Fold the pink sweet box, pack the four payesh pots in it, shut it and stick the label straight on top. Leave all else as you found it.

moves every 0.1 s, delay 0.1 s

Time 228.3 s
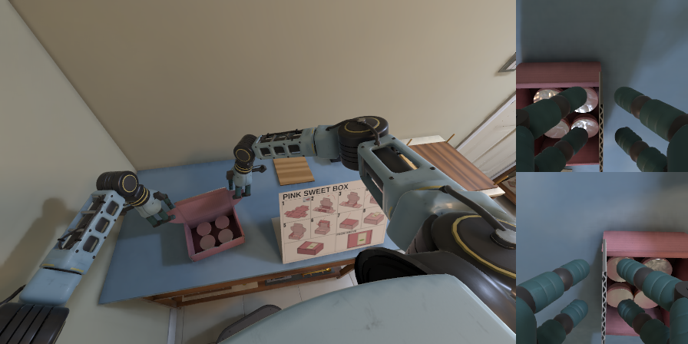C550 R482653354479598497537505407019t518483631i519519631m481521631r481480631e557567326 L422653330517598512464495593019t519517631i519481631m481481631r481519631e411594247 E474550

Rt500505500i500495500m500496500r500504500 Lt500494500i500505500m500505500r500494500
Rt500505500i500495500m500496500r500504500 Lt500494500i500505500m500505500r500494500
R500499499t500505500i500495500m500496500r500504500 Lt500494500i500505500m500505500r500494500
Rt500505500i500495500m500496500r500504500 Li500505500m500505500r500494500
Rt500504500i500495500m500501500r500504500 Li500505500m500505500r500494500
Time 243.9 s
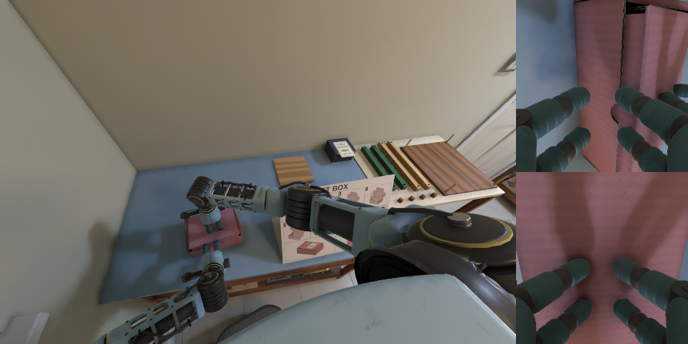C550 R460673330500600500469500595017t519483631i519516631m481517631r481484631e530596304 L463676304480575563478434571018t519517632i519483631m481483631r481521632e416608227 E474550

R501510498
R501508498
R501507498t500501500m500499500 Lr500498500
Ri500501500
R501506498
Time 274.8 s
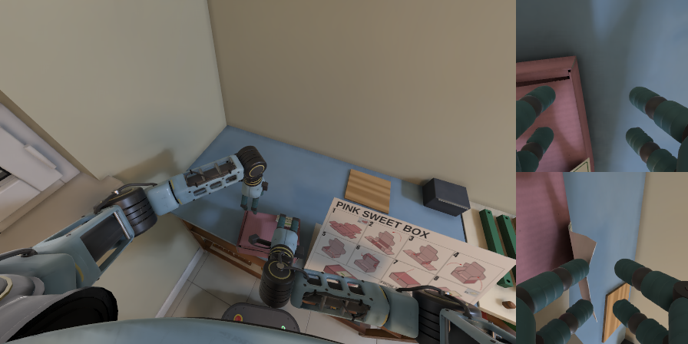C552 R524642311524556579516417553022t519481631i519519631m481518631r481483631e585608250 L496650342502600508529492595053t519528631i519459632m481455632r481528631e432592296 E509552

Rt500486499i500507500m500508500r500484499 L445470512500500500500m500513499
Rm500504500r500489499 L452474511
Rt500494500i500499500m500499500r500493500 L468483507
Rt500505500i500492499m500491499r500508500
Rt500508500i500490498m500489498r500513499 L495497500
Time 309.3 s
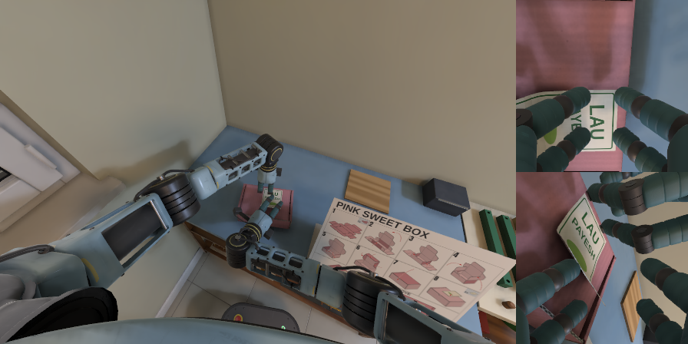C552 R513655332545543578539412525044t519476631i519537632m481537632r481480631e555609258 L512657356501600504516496599017t519517631i519484631m481483631r481517631e459585300 E509552

L506514495
L501511497
L499507498500500500500
Li500499501
hold
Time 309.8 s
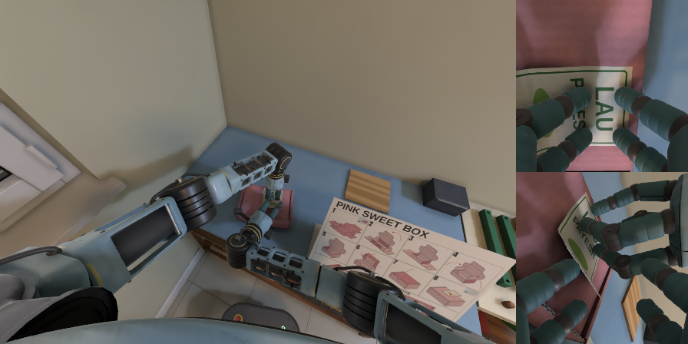C551 R514655333545543578539412525045t519476631i519537632m481537632r481480631e555610258 L517663354501600505517495598016t519517631i519484630m481485630r481517631e467584299 E509552

Li500498501m500498501
hold
Lm500497501
Lm500497502
Li500497502
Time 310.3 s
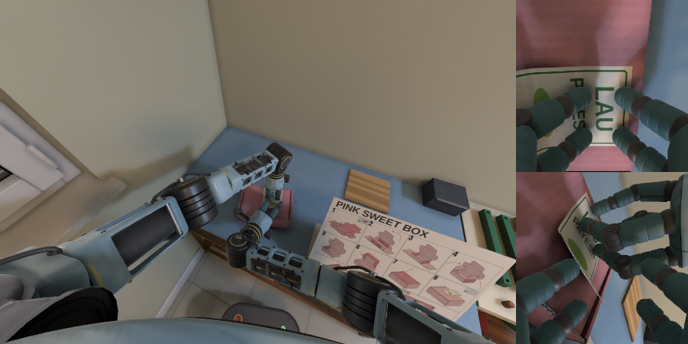C551 R513655333545543578539412525045t519476631i519537632m481537632r481480631e555610259 L517663355501600504517495598016t519517631i519484630m481484630r481517631e468584299 E509552

R500500501
hold
Lm500496502
Li500496502
Lt500499499
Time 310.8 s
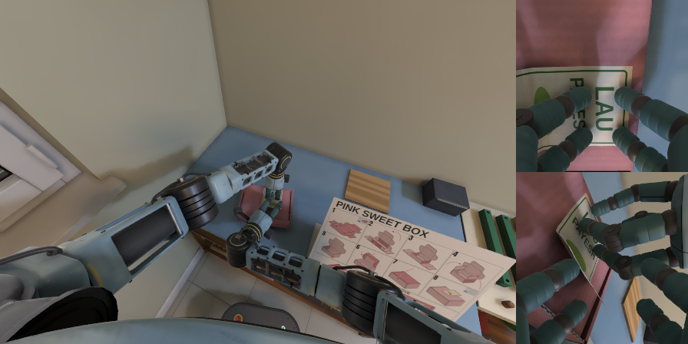C551 R513655333545543578539412525045t519476631i519537632m481537632r481480631e555609259 L517662355501600504517496598016t519517631i519484631m481484631r481517631e468584299 E509552

hold
Lm500495502
R500500497500499500500 Lt500501500
R499503493500497500500 Lt500501501i500495502
R499504490500495500500 Lm500494502
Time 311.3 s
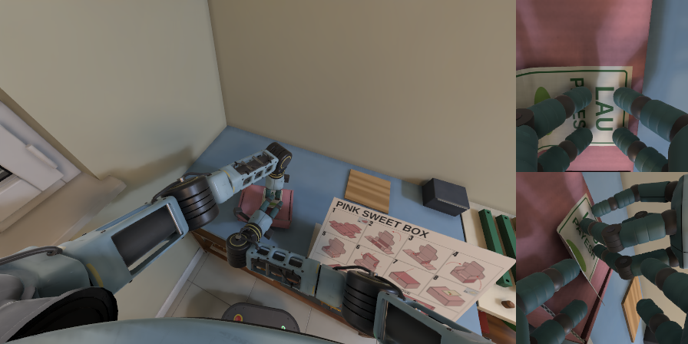C551 R513655333545543579539412526045t519476631i519537632m481537632r481480631e555609259 L517662355501600504517496599015t519516630i519485631m481485631r481517631e468584299 E509552

R499504490500494500500
R499503490500494500500 Li500494502
R501502491500493500500
R500501492500492500500 Lm500494502
R501500492500491500500 Li500494502
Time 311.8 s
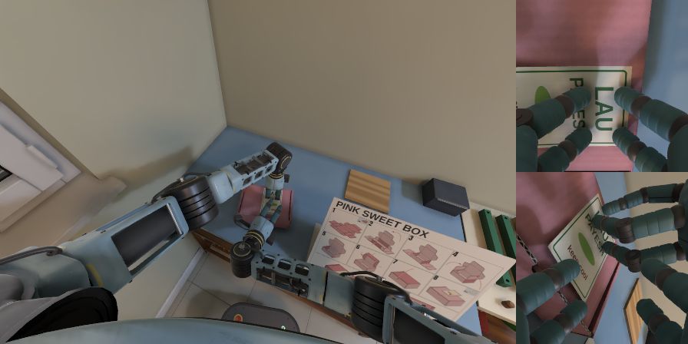C551 R513656329538543582537412529045t519476631i519537632m481537632r481480631e559611257 L517662355501600504517496598016t519517631i519484631m481484631r481517631e468584299 E509552

R500498491500491500500 Lm500493502
R500497490500491500500
R500497491500492500500 Li500494502
hold
Li500493502m500493503
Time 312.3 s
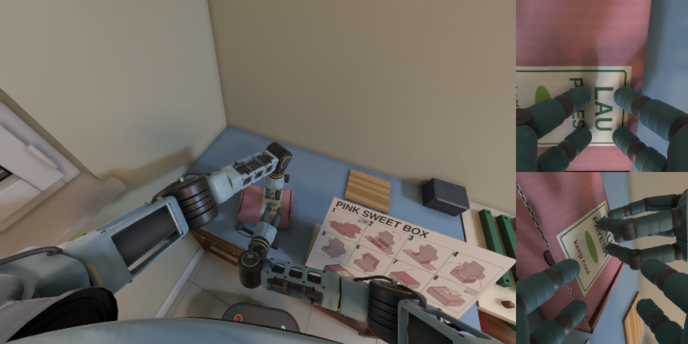C551 R512656326527543586533412534045t519476631i519537632m481537632r481480631e566611255 L517662355501600504517496598016t519517631i519484631m481484631r481517631e468584299 E509552

hold
hold
R507491493496495496500t500493500i500494499m500495499r500489500 L498501498
R515482485492490493500e534494501 L498496496
R522475480490487492500e545490500 L498491491
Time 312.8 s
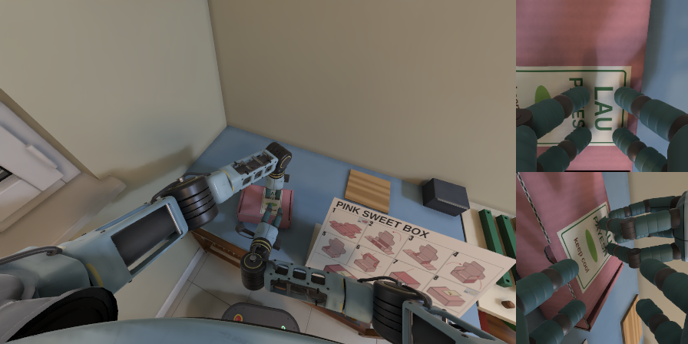C552 R513654324525544586530412537046t519473631i519535631m481535631r481476631e569611254 L517662354501600504517496599018t519517631i519482631m481483632r481517631e468584298 E509552

R525472478490487492500i500498500r500495500e547487499 L497488484
R527471477492490493500m500499500e544485496 L495489476i500503499m500501499
R528471478493492494500 L494493470i500505498m500504498
R529472479494493495500 L493498467m500505498
R528474481495494495500 L493502467
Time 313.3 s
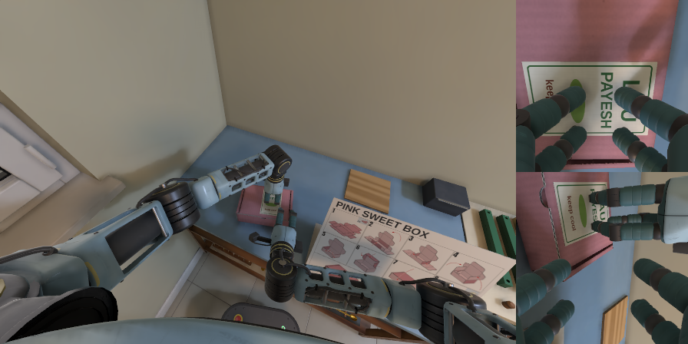C552 R523643315516553583515416552046t519469631i519532631m481532631r481469631e587606253 L515659347501600505516495599020t519517631i519481632m481480632r481517631e456589298 E509552

R521481487 L494507471i500502500
L496510477
L497511485
R500499499500500499500 L498511492
L498509496
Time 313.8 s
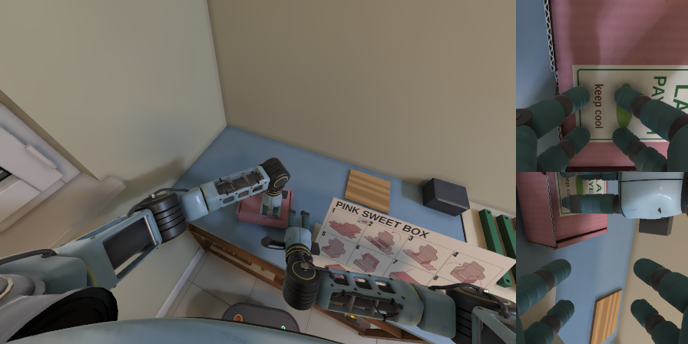C552 R530638311514556582510417555046t519469631i519532631m481532631r481469631e596602250 L514662337501600505517495599017t519517631i519483631m481483632r481517631e449595295 E509552

L499508498
R500500499
hold
hold
Li500498500
hold
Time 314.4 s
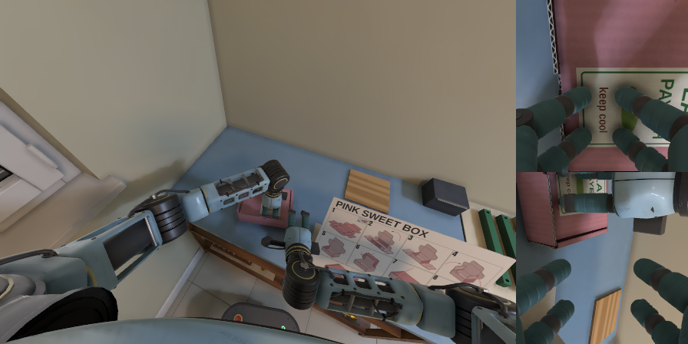C551 R530638312514556582509417555046t519469631i519532631m481532631r481469631e597602251 L514663337501600504517496599016t519517631i519484631m481484631r481517631e449595296 E509552

L497495500t500513499i500485500m500486500r500512500
L493474501t500518499i500479500m500480500r500515500
L482458503t500517499i500480500m500478500r500514500
L464453506t500506500i500493500m500491500r500507500
L449458508t500499501i500501500m500499500
L439463510m500504500
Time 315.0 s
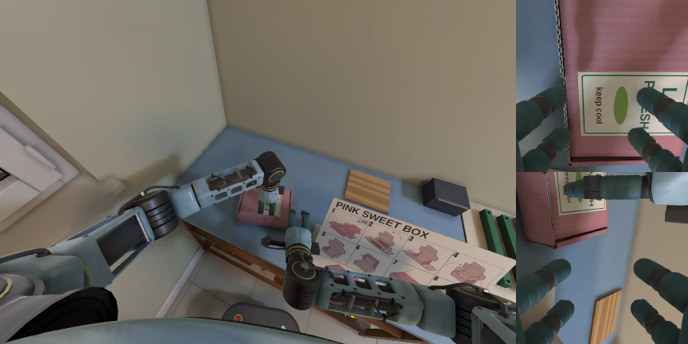C552 R530638311514556582509417555046t519469631i519532631m481532631r481469631e596602250 L510655337501600505516495599051t519534630i519466631m481466631r481530631e442593296 E509552

L436466511
L435467512
L446473509
L466482505
hold
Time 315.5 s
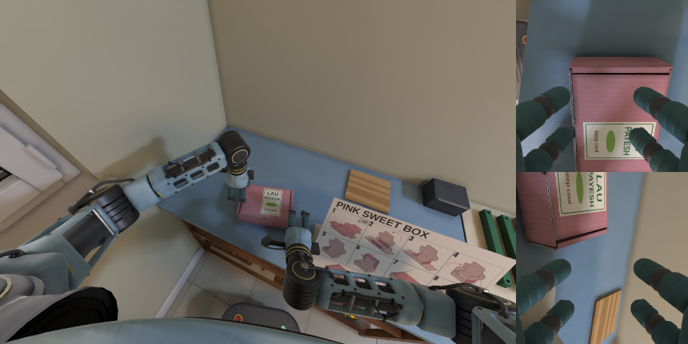C552 R530638311514556582509417555046t519469631i519532631m481532631r481469631e597602250 L485640342501600505517495598047t519531631i519468631m481468631r481531631e422589296 E509552

hold
L499499500
hold
hold
hold
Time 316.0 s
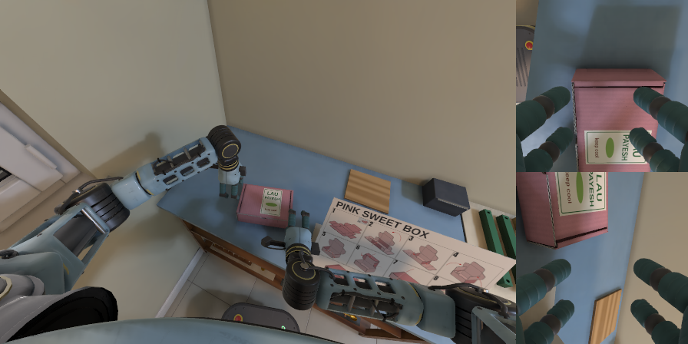C552 R530638311514556582509417555046t519469631i519532631m481532631r481469631e596602250 L480638343501600504517496599047t519531631i519468631m481468631r481531631e419587295 E509552

hold
hold
hold
hold
hold
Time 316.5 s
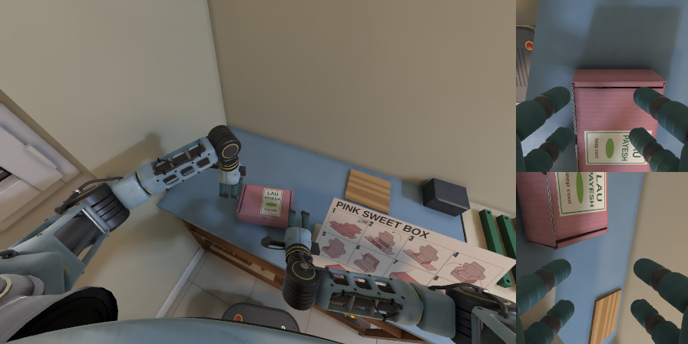C552 R530638311514556582509417555046t519469631i519532631m481532631r481469631e597602250 L481638343501600504517496599047t519531631i519468631m481468631r481531631e419587295 E509552

hold
hold
hold
hold
hold
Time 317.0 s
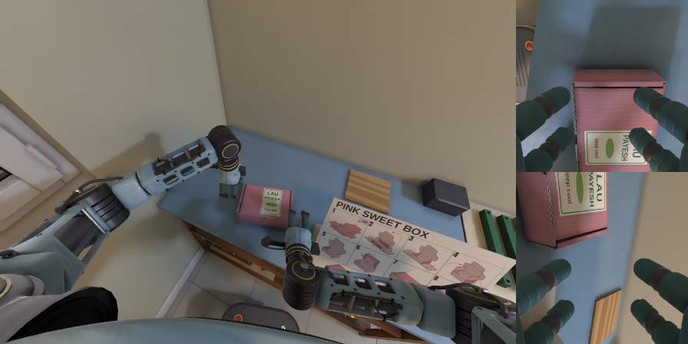C552 R530638311514556582509417555046t519469631i519532631m481532631r481469631e597602250 L480638343501600504517496599047t519531631i519468631m481468631r481531631e419587295 E509552

done
